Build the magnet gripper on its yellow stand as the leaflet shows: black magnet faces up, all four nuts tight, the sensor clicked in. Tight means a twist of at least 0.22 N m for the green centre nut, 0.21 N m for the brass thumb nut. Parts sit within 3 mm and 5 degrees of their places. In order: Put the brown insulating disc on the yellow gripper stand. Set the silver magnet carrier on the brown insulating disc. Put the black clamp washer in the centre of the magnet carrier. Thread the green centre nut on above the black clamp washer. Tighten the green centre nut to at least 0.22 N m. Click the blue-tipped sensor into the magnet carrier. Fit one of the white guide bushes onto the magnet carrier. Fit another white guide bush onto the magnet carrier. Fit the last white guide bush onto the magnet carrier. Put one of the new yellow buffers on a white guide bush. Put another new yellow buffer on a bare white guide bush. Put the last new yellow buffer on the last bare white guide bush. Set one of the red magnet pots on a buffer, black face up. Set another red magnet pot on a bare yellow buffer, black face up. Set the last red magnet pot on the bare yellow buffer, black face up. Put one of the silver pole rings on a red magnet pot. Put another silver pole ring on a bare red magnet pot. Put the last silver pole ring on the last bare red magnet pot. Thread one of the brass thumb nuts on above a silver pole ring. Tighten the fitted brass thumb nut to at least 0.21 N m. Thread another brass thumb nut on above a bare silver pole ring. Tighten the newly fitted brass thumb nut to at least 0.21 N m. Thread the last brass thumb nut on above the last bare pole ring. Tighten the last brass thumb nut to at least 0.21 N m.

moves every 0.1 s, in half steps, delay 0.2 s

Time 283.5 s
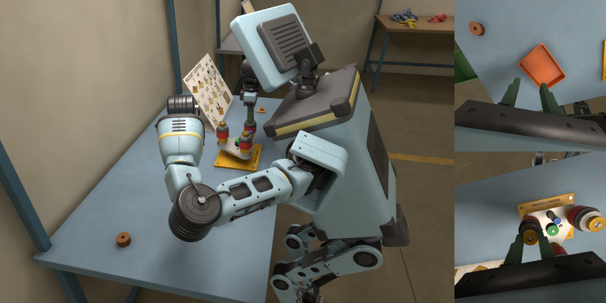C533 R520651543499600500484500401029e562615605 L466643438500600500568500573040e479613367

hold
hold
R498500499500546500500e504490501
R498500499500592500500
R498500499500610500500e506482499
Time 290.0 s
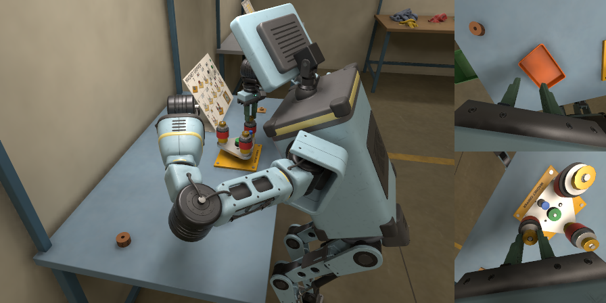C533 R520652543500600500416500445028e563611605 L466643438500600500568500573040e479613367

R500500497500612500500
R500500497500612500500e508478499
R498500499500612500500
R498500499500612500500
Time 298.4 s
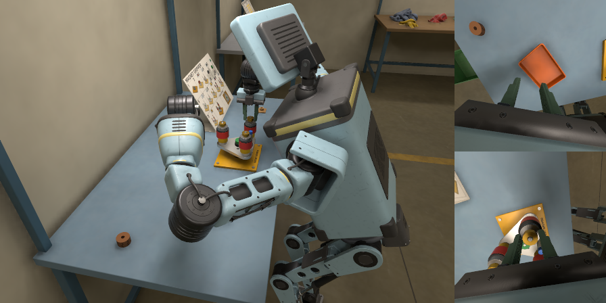C533 R520652543499600500595501468038e570592602 L466643438500600500568500573040e479614367

R500500500500492500500
R500500500500456500500
R500500500500418500500e497510503
R500500500500400500500
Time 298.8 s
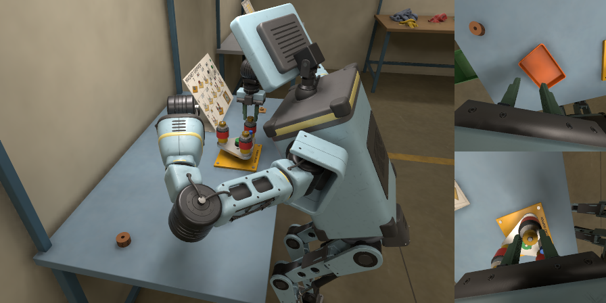C533 R520652543499600500597500477036e570593602 L466643438500600500568500573040e479614367

R500500500500396500500
R500500500500396500500e493518505
R500500500500396500500
R500500500500398500500
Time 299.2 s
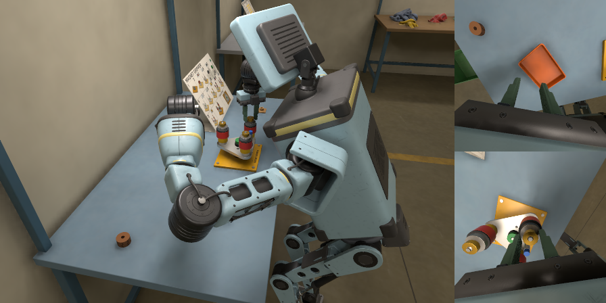C533 R520652543499600500586501551036e568597603 L466643438500600500568500573040e479614367

R500500500500396500500e495516503
R500500500500396500500
R500500500500396500500
R500502500500396500500e495516503
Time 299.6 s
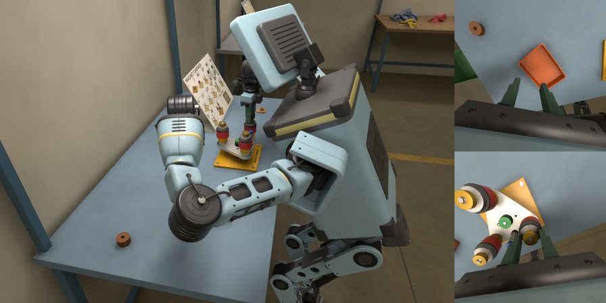C533 R520652543499600500526500596036e567600604 L466643438500600500568500573040e479614367

R500500500500396500500
R500500500500396500500
R498500499500396500500e493516502
R500500500502396501500
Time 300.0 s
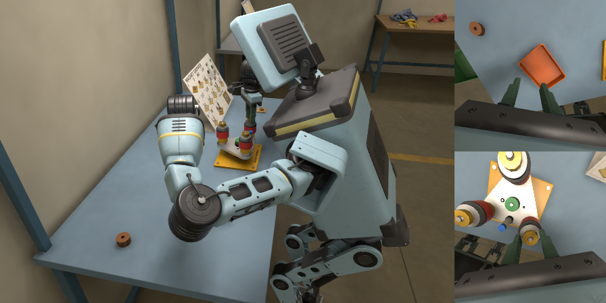C533 R520652543499600499451500587036e566605605 L466643438500600500568500573040e479614367

R500500500502398501500e496512502
R500500500500398500500
R500500500500396500500
R500500500500396500500e496514502
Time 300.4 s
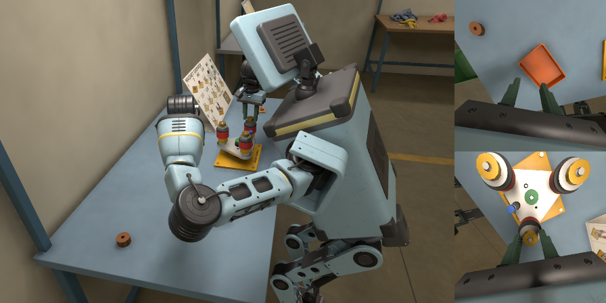C533 R520652543499600500404499527036e565608605 L466643438500600500568500573040e479614367

R500500500500398500500
R500500500500398500500e494510498
R498502499500396500500
R500500500502396501500
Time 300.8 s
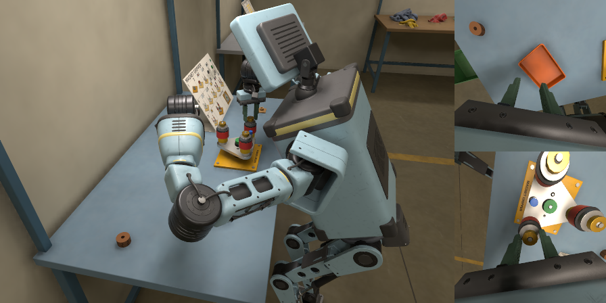C533 R520652543499600499408499461036e564610606 L466643438500600500568500573040e479613367

R500500500502398501500e496514502
R500500500500398500500
R500500500500396500500
R500500500500396500500e494512498
